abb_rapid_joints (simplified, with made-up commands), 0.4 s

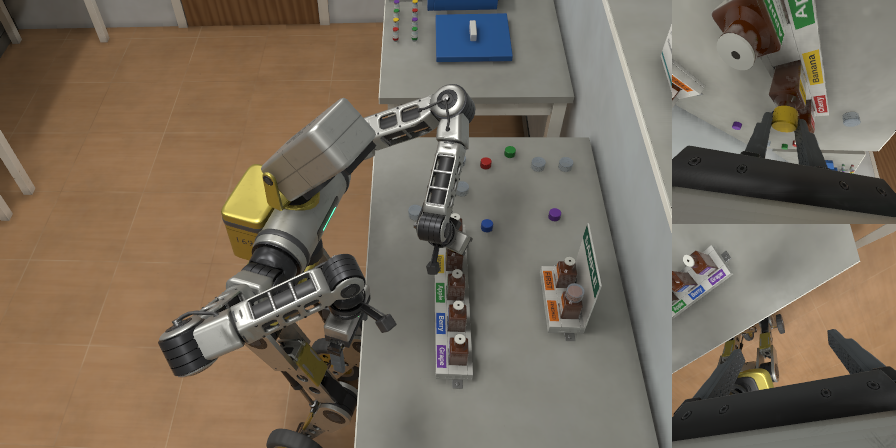R joints 1 122 34 118 -45 101 -138, 281 -290 326, 0 0 -100, 0 -100 0, 110. L joints 118 20 -120 118 -83 95 164, 371 164 122, 14 54 -83, -97 25 0, 31. Torso joints 396. Base. Camera 588 -893 1469, -30 58 -76, 92 37 -8
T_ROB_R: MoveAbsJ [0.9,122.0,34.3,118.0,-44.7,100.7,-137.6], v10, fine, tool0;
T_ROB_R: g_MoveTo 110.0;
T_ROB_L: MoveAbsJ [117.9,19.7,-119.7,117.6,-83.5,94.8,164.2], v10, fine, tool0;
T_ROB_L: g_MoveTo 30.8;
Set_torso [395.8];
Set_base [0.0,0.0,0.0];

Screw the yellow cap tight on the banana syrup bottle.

T_ROB_L: MoveAbsJ [117.9,20.2,-119.6,117.7,-83.4,94.6,164.0], v10, fine, tool0;
T_ROB_L: g_MoveTo 45.8;
